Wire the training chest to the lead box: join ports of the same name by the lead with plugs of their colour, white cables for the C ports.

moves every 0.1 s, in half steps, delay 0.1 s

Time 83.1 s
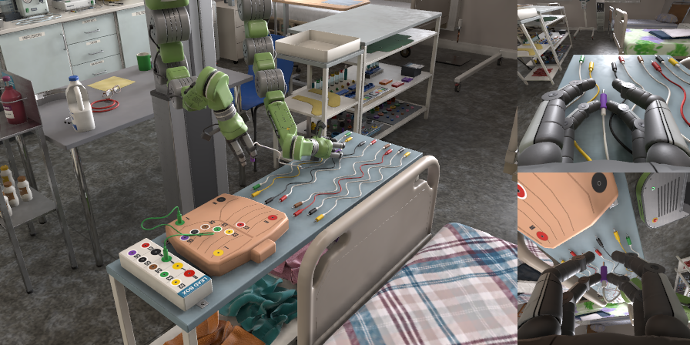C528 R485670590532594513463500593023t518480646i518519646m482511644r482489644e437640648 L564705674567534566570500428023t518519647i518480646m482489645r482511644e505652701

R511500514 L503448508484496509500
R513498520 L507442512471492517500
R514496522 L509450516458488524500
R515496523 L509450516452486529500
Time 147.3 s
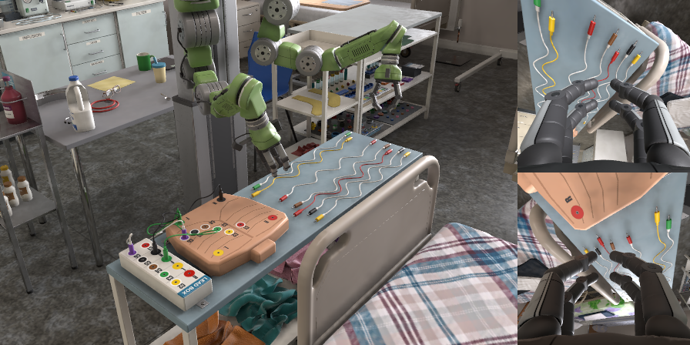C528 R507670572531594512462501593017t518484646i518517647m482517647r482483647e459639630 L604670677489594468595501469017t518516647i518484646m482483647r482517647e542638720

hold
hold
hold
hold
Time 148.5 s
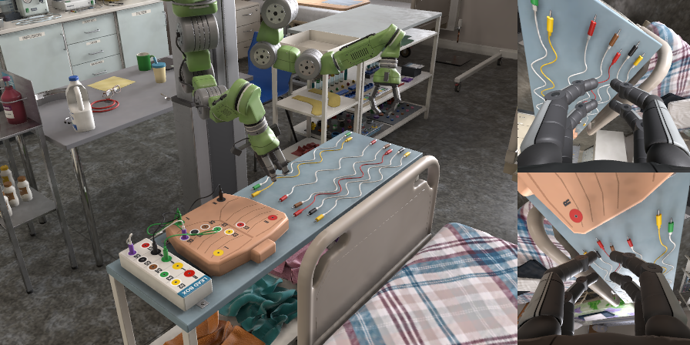C528 R506674571532594512462500593017t518484646i518517647m482517647r482483647e459643630 L604674677489594468595500469017t518516647i518484646m482483647r482517647e542642720

R498516501 L498516501
hold
hold
hold
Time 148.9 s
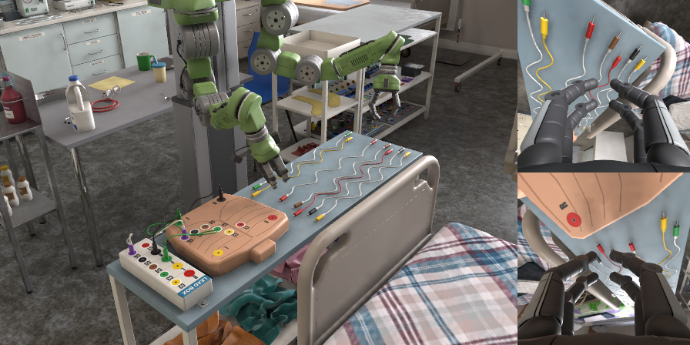C528 R507679571532594513462500593017t518484646i518517647m482517647r482483647e459647630 L604678676489594468595500469017t518516647i518484646m482483647r482517647e542647720

hold
R514506505489496516500t500499500i500501500m500501500r500499500
R527514509477492535500t500493500i500507500m500506500r500494500
R538518514468490547500t500490500i500510500m500510500r500490500 L500500503
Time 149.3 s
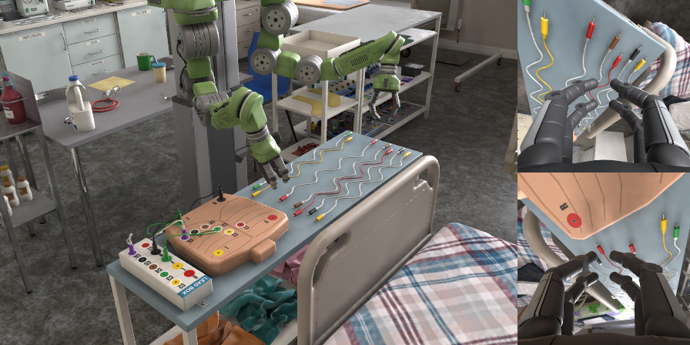C528 R507680571527596510461501592017t518483646i518517647m482517647r482483647e460647630 L604678676489594468595500469017t518516647i518484646m482483647r482517647e542647720

R547522515463488554500
R551524517461486555500
R551526517462486556500
R549526518461486558500
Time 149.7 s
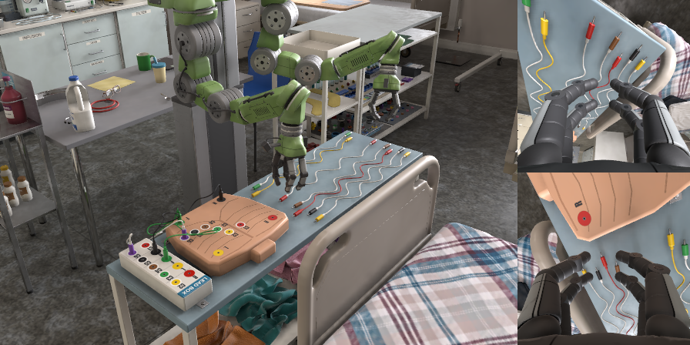C528 R516685574488598485451507587036t518474647i518526647m482526647r482474647e471646634 L604679677489594468595500469017t518516647i518484646m482483647r482517647e542647720

R549528518460486556500
R550532520461486555500
R550534520461486555500
R546532518464486552500
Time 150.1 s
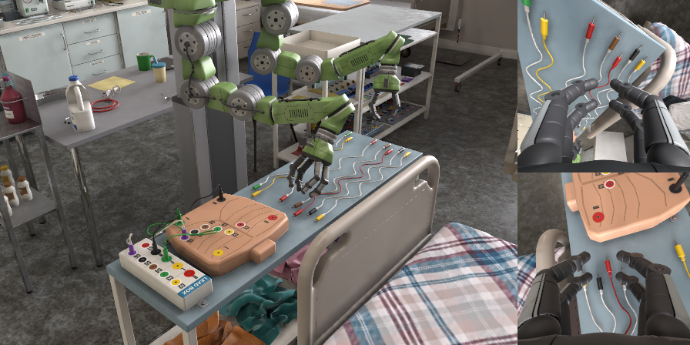C528 R527691576452576456439507579037t518473647i518527647m482527647r482473647e487645638 L604679677489594468595500469017t518516647i518484646m482483647r482517647e542647720

R542530516468488547500
R533526513472490536500
R522520509481492527500
R508510504491496514500
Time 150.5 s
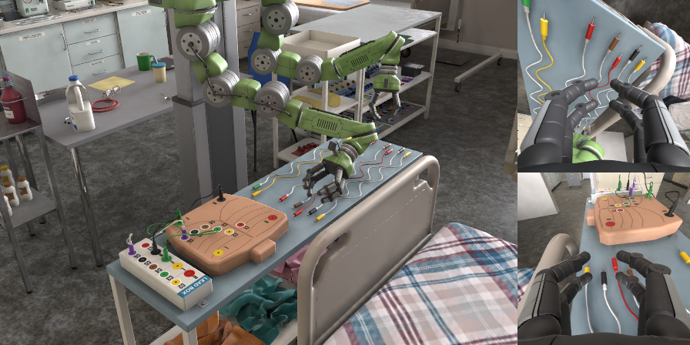C528 R537697580434538435430501571037t518473647i518527647m482527647r482473647e510643640 L604679677489594468595500469017t518516647i518484646m482483647r482517647e542647720

R498502501e497526502 Le502498499
hold
hold
hold
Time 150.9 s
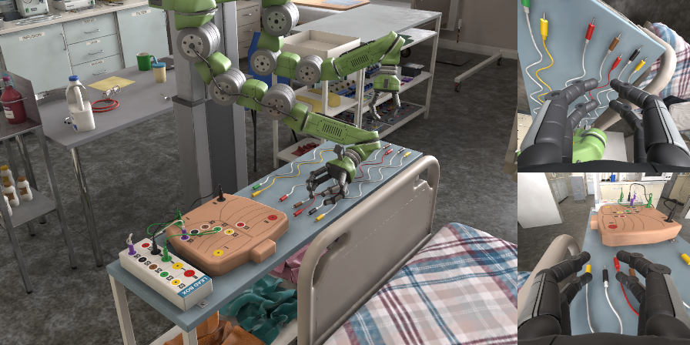C528 R538698580434534433429500570037t518473647i518527647m482527647r482473647e510647640 L604679677489594468595501469017t518516647i518484646m482483647r482517647e542647720

hold
hold
R499498498
hold
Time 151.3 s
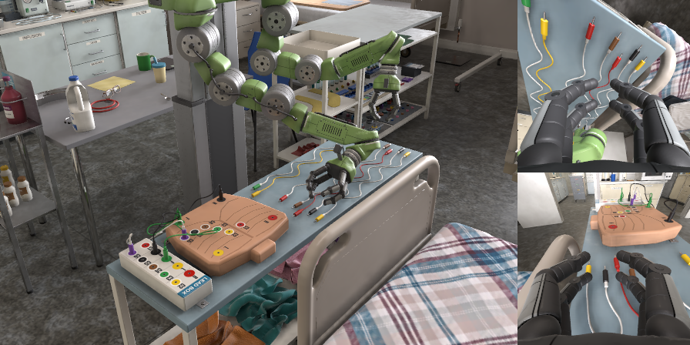C528 R538698580434534433429500570037t518473647i518527647m482527647r482473647e510647640 L604679677489594468595501469017t518516647i518484646m482483647r482517647e542647720

hold
hold
R487510493499496498500t500505500i500494500m500494500r500506500
R476522485499494498500t500510500
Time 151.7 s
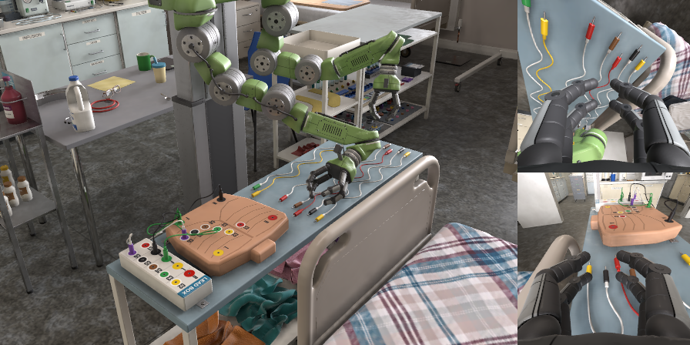C528 R538698579434534433429500570037t518474647i518526647m482527647r482473647e510647640 L604679677489594468595500469017t518516647i518484646m482483647r482517647e542647720

R476526485500496500500t500505500i500494500m500494500r500506500
R486524491t500505500i500494500m500494500r500506500
R492522496500498500500t500504499i500493498m500492498r500508498
R497518500t500515494i500478491m500478491r500522491
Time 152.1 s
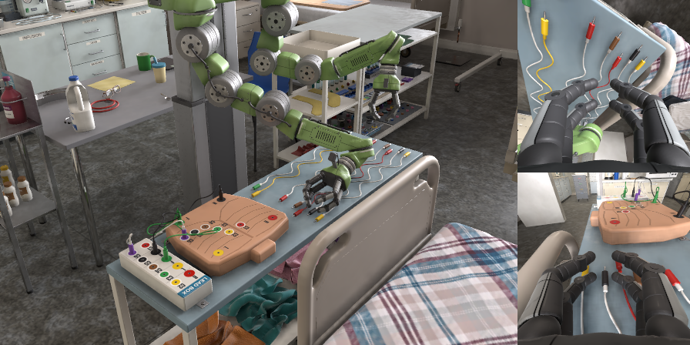C528 R534703577436534431427500568020t518482646i518519647m482519647r482481647e506652640 L604679677489594468595500469017t518516647i518484646m482483647r482517647e542647720

R497512502t500503499i500494498m500494498r500506498
R498506501t500496502i500505502m500505502r500495502
Rm500506503r500493503
R497502500m500506503
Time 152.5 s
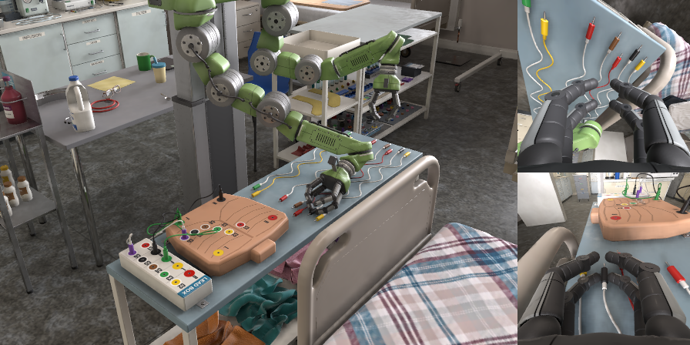C528 R534706577436534431427500568013t518484646i518514645m482514646r482486646e507653639 L604679677489594468595500469017t518516647i518484646m482483647r482517647e542647720

Rr500495502
Rm500505502
Rt500497500i500502501m500501501r500501500
Ri500503500m500479490r500521490
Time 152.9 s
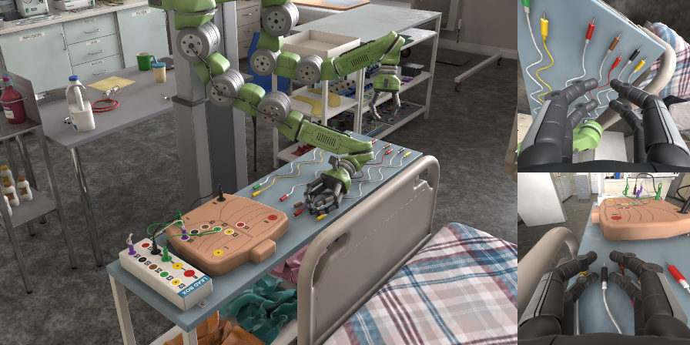C528 R535705577436534431427500568017t518483647i518516646m482515647r482484647e507653639 L604679677489594468595500469017t518516647i518484646m482483647r482517647e542647720

Ri500503500
Rm500482491r500516492
Rm499484492
Rm499484493
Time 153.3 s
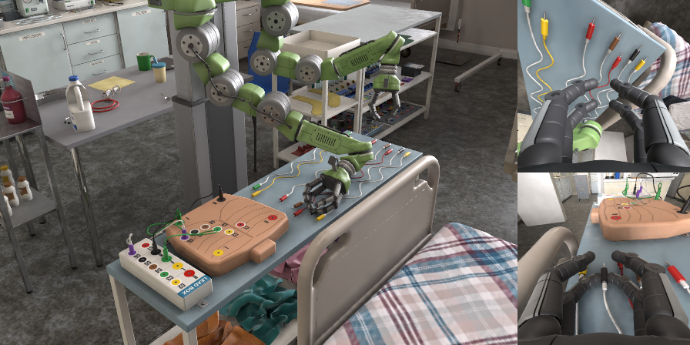C528 R534706577436534431427500568023t518480647i518519646m482512645r482489644e507653639 L604679677489594468595500469017t518516647i518484646m482483647r482517647e542647720

Rm499484493
Rm499484493
Rm499484493
Rm499484493
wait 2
R494476499505502494500 L498504491514504492500t500503500i500497500m500497500r500503500
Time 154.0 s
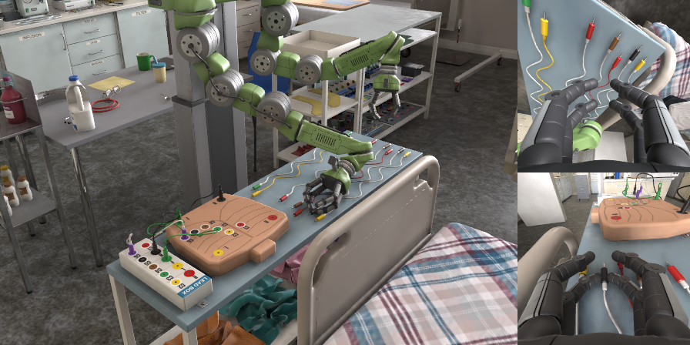C528 R534706577436534431427500568023t518480647i518520646m482512645r482489644e507653639 L604679677489594468595500469017t518516647i518484646m482483647r482517647e542647720

R493450498509504486500 L501510484529508483500t500509500i500491500m500492500r500509500
R491442494518508471500 L499514478541512474500t500510500i500490500m500490500r500510500
R488446494528512461500e476490495 L498518474548514471500e491508459
R487448493532512453500e455486484 L498520471551514468500e487502457
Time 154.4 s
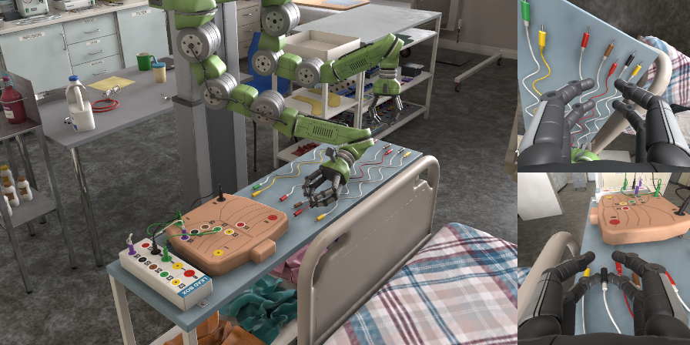C528 R534698576439547436429503570023t518480647i518520646m482512645r482489644e500652640 L605681674499599487593496464031t518524647i518477646m482477647r482523647e542649715

R486450491536514448500e453480481 L500522470551514468500
R486452491537514446500 L500524470551514468500e491520452
R487452493538514448500 L500526470551514468500e488522451
R488452494538516448500e460470470 L500526470550514467500e486526453
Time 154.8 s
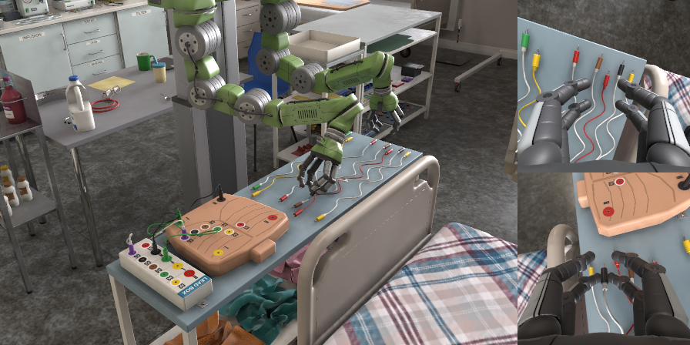C528 R532688575459581458439509578023t518480647i518520646m482512645r482489644e489648636 L606686669523594524587492451038t518527647i518473647m482473647r482527647e539651705

R488456494538516448500e458464472 L498528471550514467500
R488456494537514449500e455466474 L497528470553516467500
R489458496537514449500 L495530471551516468500
R492462499535514451500e462496474 L498528474545514470500e493512475
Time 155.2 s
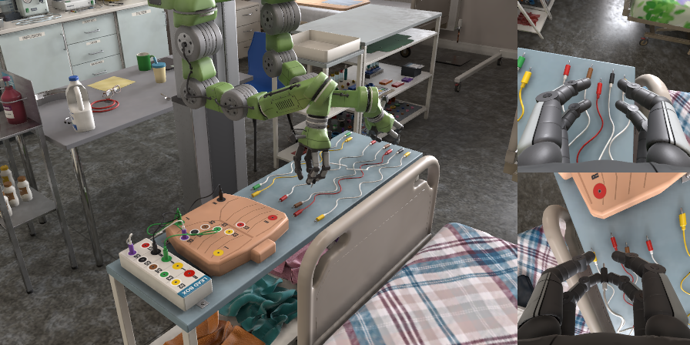C528 R530678574498600490453507588023t518480647i518520646m482512645r482489644e477641629 L607692662550566556578494438038t518527647i518473647m482473647r482527647e536658692

R493466500532512456500 L499526478541512474500
R494474502526510465500 L498522484533508480500
R496480501518506474500 L499516488523508485500
R498488501509504486500 L499508496511506492500
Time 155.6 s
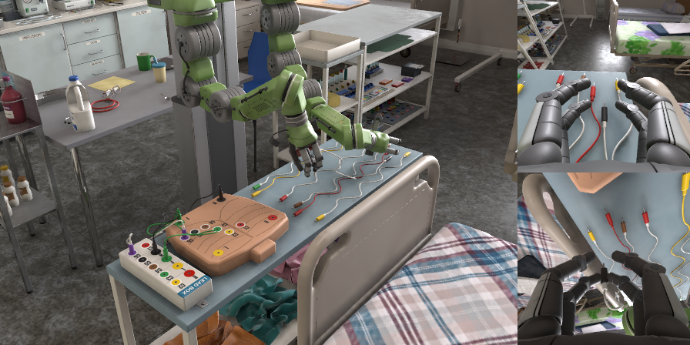C528 R530671575526596509461502592023t518480647i518520646m482512645r482489644e472643626 L607696658563540566573499431038t518527647i518473647m482473647r482527647e535658686

hold
hold
hold
hold
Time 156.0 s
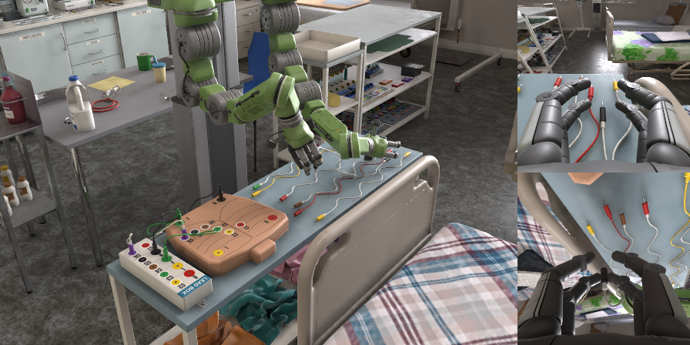C528 R530670575532594513463500593023t518480647i518520646m482512645r482489644e470644625 L607697657567534566571500429038t518527647i518473647m482473647r482527647e535659684

hold
R500500503 L501500502
R501500504 L502500503500498500500
L501500504
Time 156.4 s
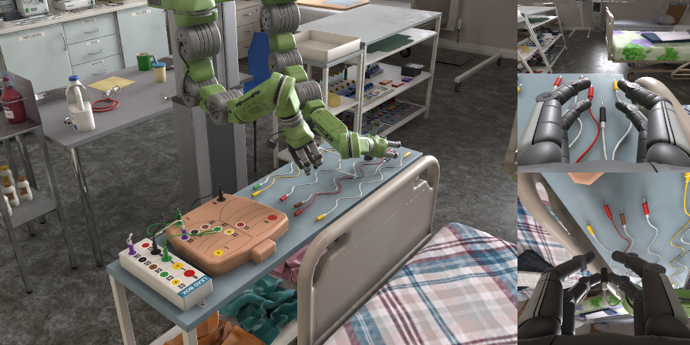C528 R530670574532594513463500593023t518480647i518520646m482512645r482489644e470644625 L607698657566534566571500429038t518527647i518473647m482473647r482527647e535659684

hold
hold
hold
R483498485 L482498483
R469498469 L467498467500498500500
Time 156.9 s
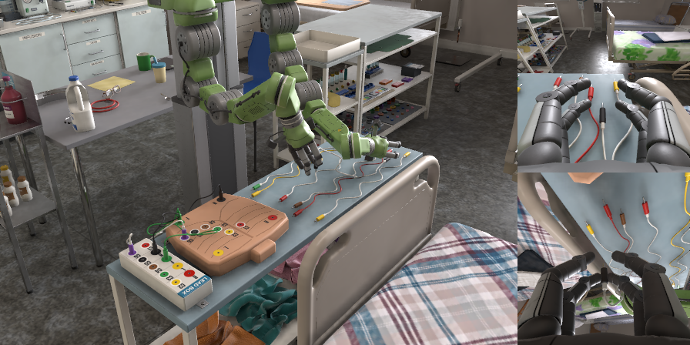C528 R530670574532594513463500593023t518480647i518520646m482512645r482489644e470644624 L607698657566534567571500430038t518527647i518473647m482473647r482527647e535658683

R466498465 L466498465
R472500473 L471498472500498500500
R479500483 L478498481
R487498490 L487498490500498500500
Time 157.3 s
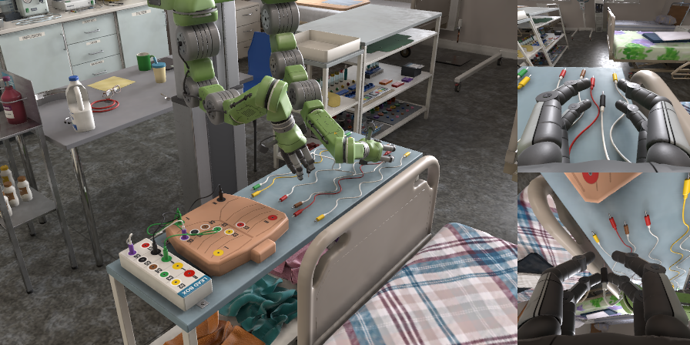C528 R524671568532594513463500593023t518480647i518520646m482512645r482489644e468642622 L600698650565534568572500431038t518527647i518473647m482473647r482527647e534655677

R492496496 L492498496
R494498499 L493498498
R497498500
R497498500 L497498500
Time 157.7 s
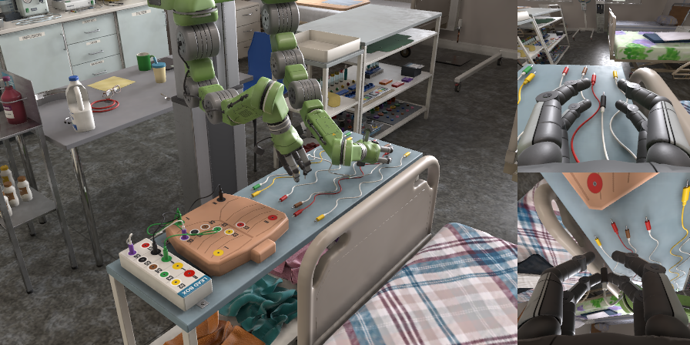C528 R522670566532594513463500593023t518480647i518520646m482512645r482489644e468642621 L598697647565534568573500431038t518527647i518473647m482473647r482527647e534653675

hold
hold
R500498503
hold
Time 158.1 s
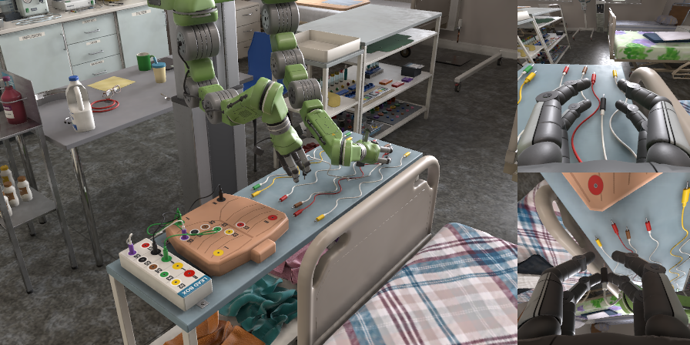C528 R521670565532594513463500593023t518480647i518520646m482512645r482489644e468641620 L598697647565534568573500431038t518527647i518473647m482473647r482527647e534653674

hold
hold
hold
R498496504
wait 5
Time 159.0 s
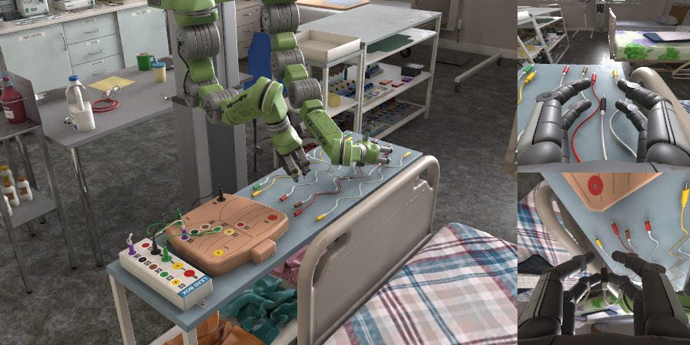C528 R521670565532594513463500593023t518480647i518520646m482512645r482489644e468641620 L598697647565534568573500431038t518527647i518473647m482473647r482527647e534653674

R488498491 L487500493498502501500
R479498479 L474500482498506501500
R479498479 L475498481500506500500
R483498485 L483498488500504500500
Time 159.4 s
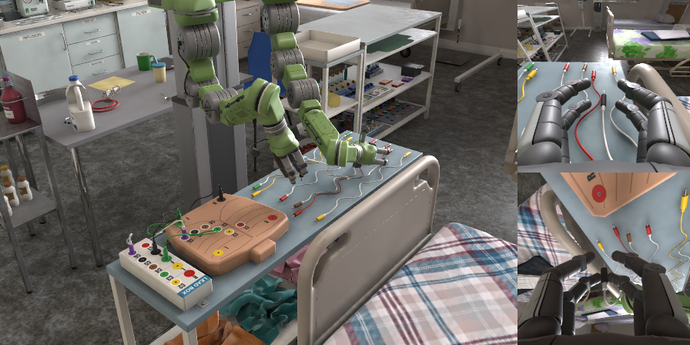C528 R518670562532594513463500593023t518480647i518520646m482512645r482489644e467640618 L594697644567534566570500429038t518527647i518473647m482473647r482527647e532653673

R490498493 L491500494
R493498498 L494500499498502501500
R496496498 L496498501
R497496500 L496498501
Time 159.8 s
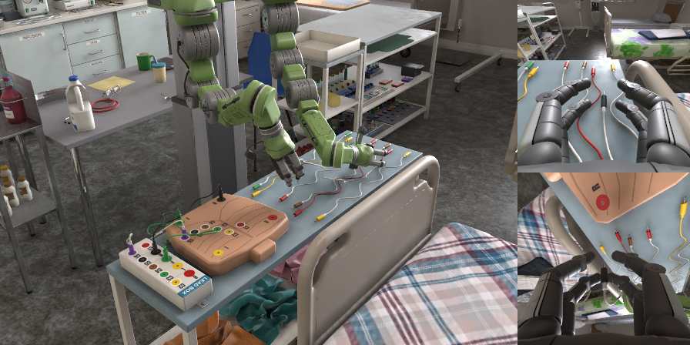C528 R516670560532594513463500593023t518480647i518520646m482512645r482489644e466640618 L593698642567535565569500428038t518527647i518473647m482473647r482527647e531653673

hold
hold
hold
hold
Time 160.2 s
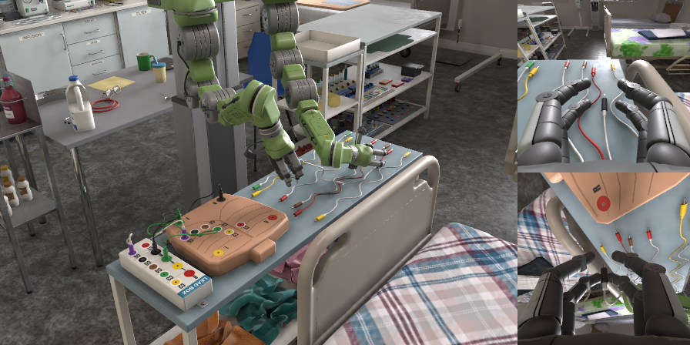C528 R516670559532594513463500593023t518480647i518520646m482512645r482489644e466640617 L592698642567535565569500428038t518527647i518473647m482473647r482527647e531653673

hold
R487498490 L487498490
R475498477 L477498477502502499500
R475500477 L479498479
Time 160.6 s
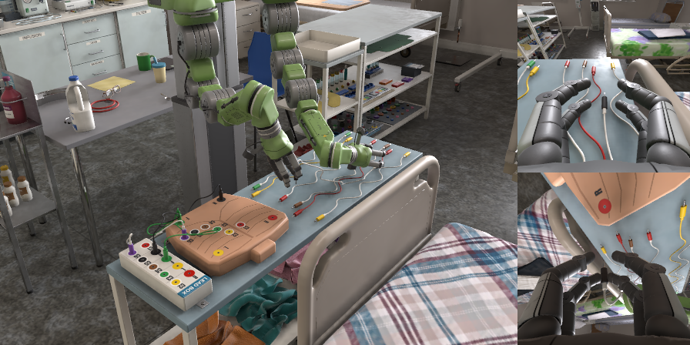C528 R513670557532594513463500593023t518480647i518520646m482512645r482489644e465639616 L590697639568534565569500428038t518527647i518473647m482473647r482527647e530651670

R482498483 L485498487
R491498494 L491498494
R494496499 L496498498
R496496501 L496500501
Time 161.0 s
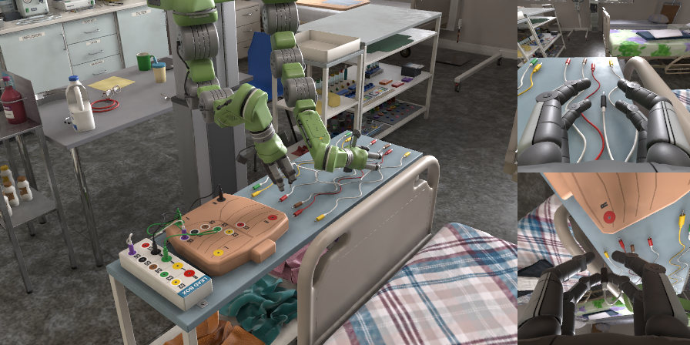C528 R511670554532594513463500593023t518480647i518520646m482512645r482489644e465638614 L587697637568534565569500427038t518527647i518473647m482473647r482527647e529649668

R497498500 L496498501
hold
hold
hold
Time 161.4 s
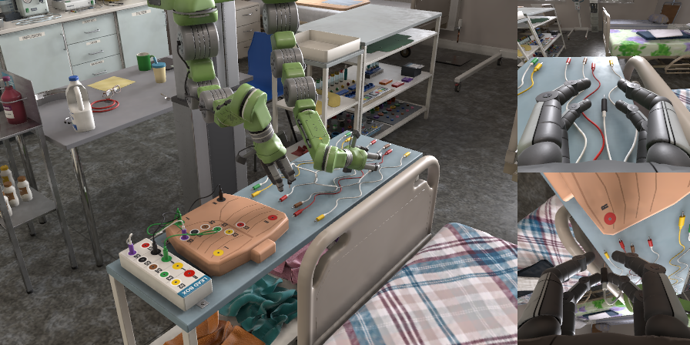C528 R510670553532594513463500593023t518480647i518520646m482512645r482489644e465638614 L587697636568534565569500427038t518527647i518473647m482473647r482527647e529648667

hold
hold
hold
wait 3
L506508508t500494500i500505500m500506500r500494500
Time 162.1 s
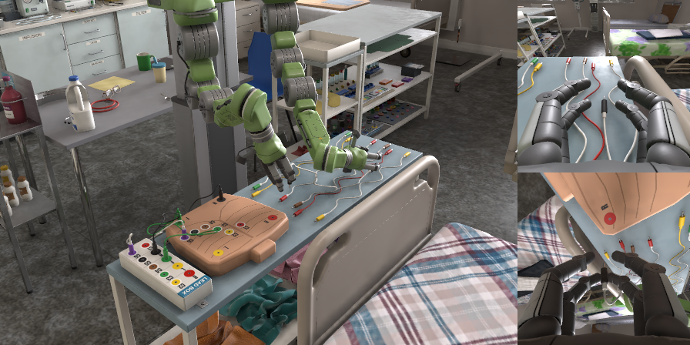C528 R510670554532594513463500593023t518480647i518520646m482512645r482489644e465638614 L587697636568534565569500427038t518527647i518473647m482473647r482527647e529648667

L510518510499498498500t500490500i500510500m500511500r500490500
L510522510t500489497i500516496m500516495r500484496
L508522507t500499500i500501500m500502500r500499500
L504522505498500501500t500499501i500501501m500501501r500499501
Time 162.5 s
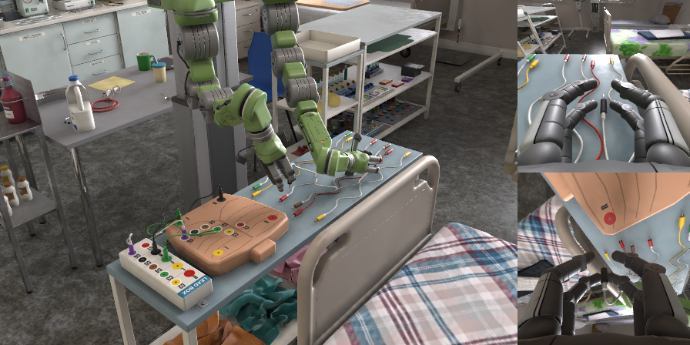C528 R510670554532594513463500593023t518480647i518520646m482512645r482489644e465638614 L589702638568534565570500428016t518517645i518485645m482485645r482515645e530649666

L500518503t500487495i500517493m500517493r500483493
L498512504t500499500i500500501m500501500r500499500
L498506504t500502501i500497501
Li500491504m500494503r500506503
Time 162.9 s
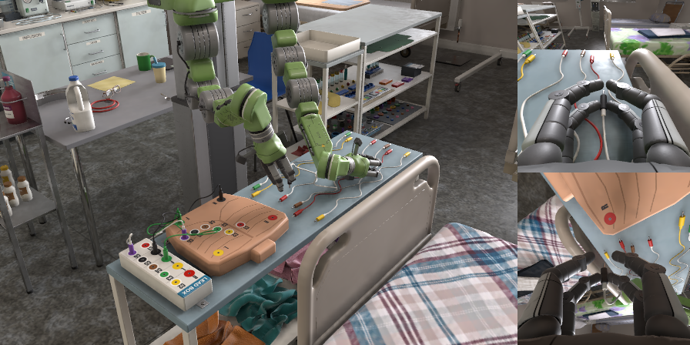C528 R510670554532594513463500593023t518480647i518520646m482512645r482489644e465638614 L589705638568534565570500428012t518514646i518487645m482487645r482514645e531649664

Lt500502501m500495502r500504502
Lm500495502r500504502
Lm500495502
Lt500503500i500497500m500509499r500490499
Lm500521490r500479490
Lr500480490
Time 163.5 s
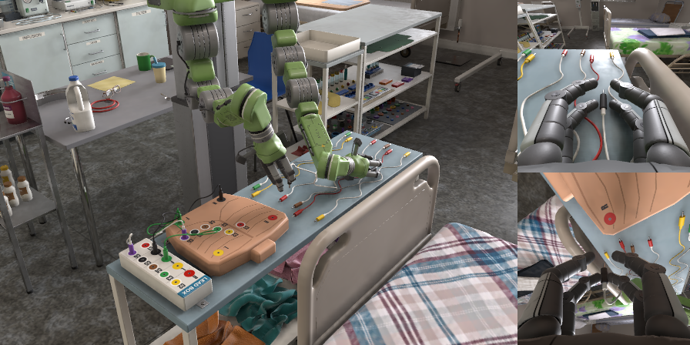C528 R510670554532594513463500593023t518480647i518520646m482512645r482489644e465638614 L589705637568534565569500428020t518518646i518482647m482487647r482513647e531649664

Lt500501500m498516491r499485492
Lm498515493r498485493
Lm498515493r498485493
Lm498515493r498486493
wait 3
R504502515 L500476507494498505500
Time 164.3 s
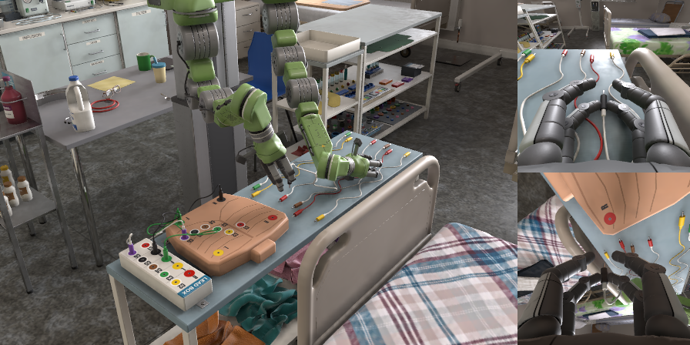C528 R510670554532594513463500593023t518480647i518520646m482512645r482489644e465638614 L589705638568534565570500428023t518519647i518481647m482489645r482512645e531649664

R506506528 L503452513484496509500e496516548
R508508540 L504450525471492517500
R510510546 L505460539458486524500
R512514549 L506466544452484529500
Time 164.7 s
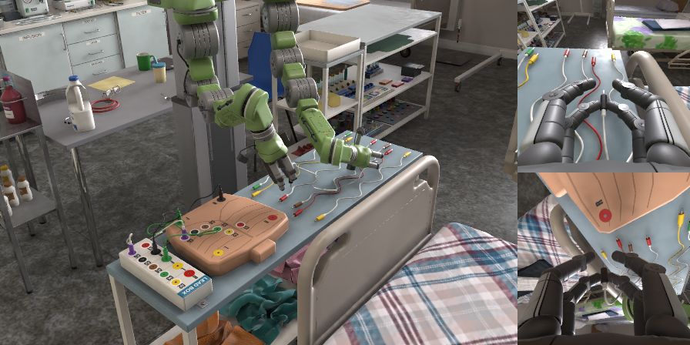C528 R512672558532594512463500593023t518480647i518520646m482512645r482489644e464640618 L590698640562547562572496431023t518519647i518481647m482489645r482512645e531652674

R512514549 L509466541447484533500
R512516549 L509466541445484534500
R512514549 L507468542445484534500
R512514549501498502500 L506472541445484534500
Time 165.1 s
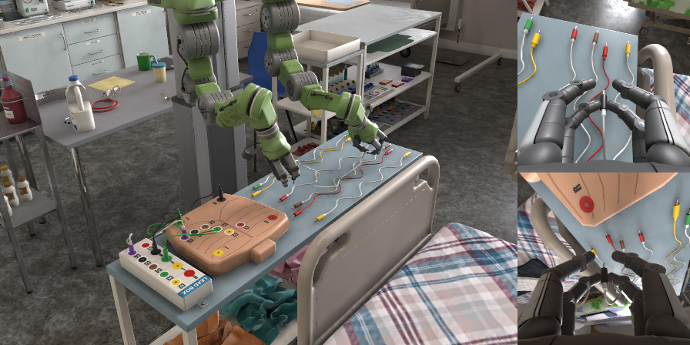C528 R514675568532594512463501593023t518480647i518520646m482512645r482489644e463645626 L590692648540581542581490442023t518519647i518481647m482489645r482512645e533651692

R512514549 L504472542445484534500
R512514546 L504472542447484536500
R509512541 L505476539448484534500
R507512535502500499500 L502478536450484533500e502500552
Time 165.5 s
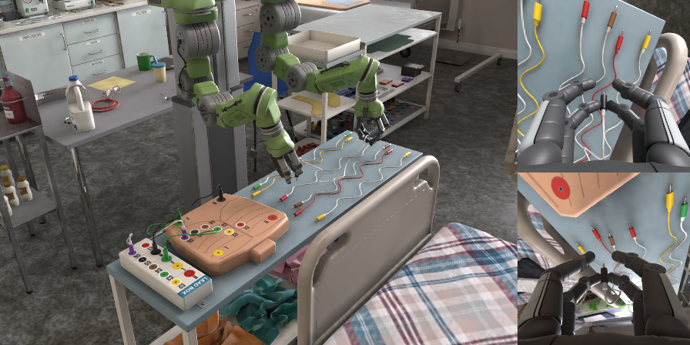C528 R517679578531594513462500593023t518480647i518520646m482512645r482489644e462649633 L591687656513599507589491456023t518519647i518481647m482489645r482512645e534649707

R507510530 L501482532455486530500e500510543
R505506524e495502516 L501484524464490522500e502512529
R503504518 L499488518474492515500e499506521
L497494510486496508500e498502511
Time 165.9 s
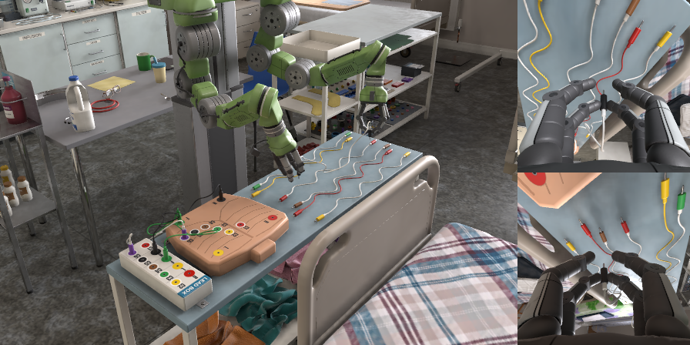C528 R519681585532594513463500593023t518480647i518520646m482512645r482489644e461651638 L591682662492595471595498468023t518519647i518481647m482489645r482512645e534650718

R498500504 Le502500503
hold
hold
hold
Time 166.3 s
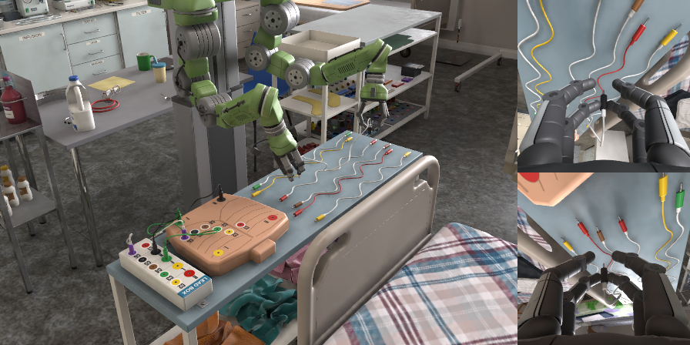C528 R519681586532594513462500593023t518480647i518520646m482512645r482489644e460651638 L591682663490594467595500469023t518519647i518481647m482489645r482512645e534650718

hold
L498500501
R498500501 L497502500
L497500500
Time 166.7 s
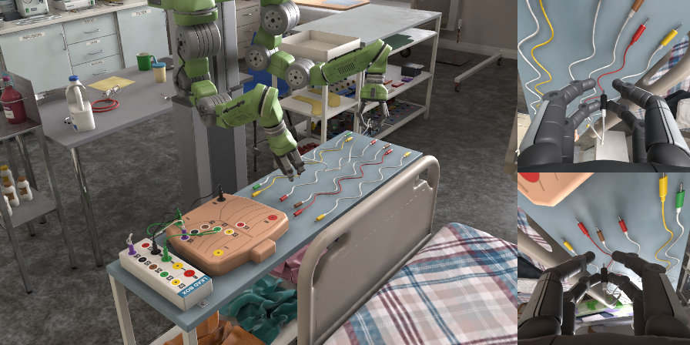C528 R519681586532594513462500593023t518480647i518520646m482512645r482489644e460651638 L591682663490594467595500469023t518519647i518481647m482489645r482512645e534650718

hold
L498498501498500501500
hold
R498494501e502496499 L500494503500500500500e503498498
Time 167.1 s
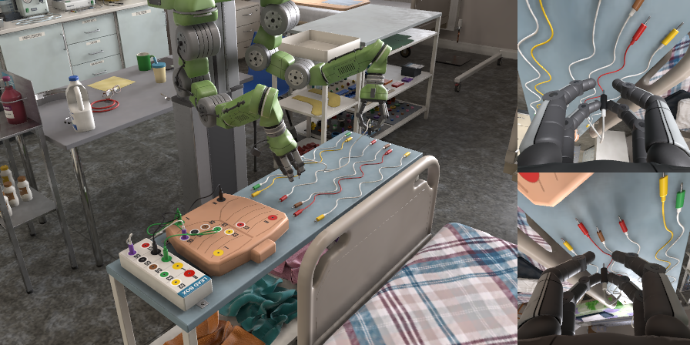C528 R519681586532594513462499593023t518480647i518520646m482512645r482489644e460652638 L591682662489594467595500469023t518519647i518481647m482489645r482512645e534650718

R498480501e502484499 L500482503e503484498
R498464501e502470499 L498466501e502468499
R498456501e502460499 L497454502e502460499
R498456501e502458499 L497454502e502458499
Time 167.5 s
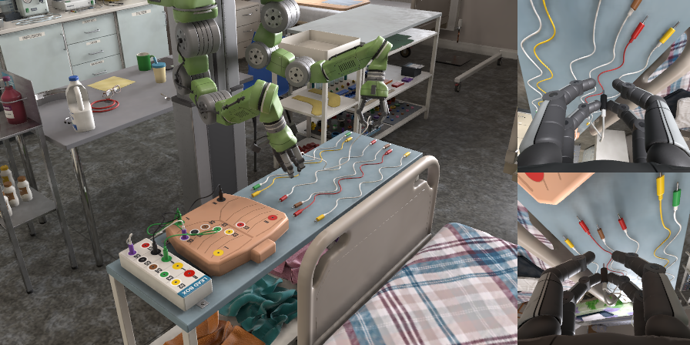C528 R519677586532594513463500593023t518480647i518520646m482512645r482489644e461648638 L591678662489594467595500469023t518519647i518481647m482489645r482512645e534646718

R498464501e500462500 L498464501e502462499
R498478501e500476500 L500480500e502476499
hold
hold
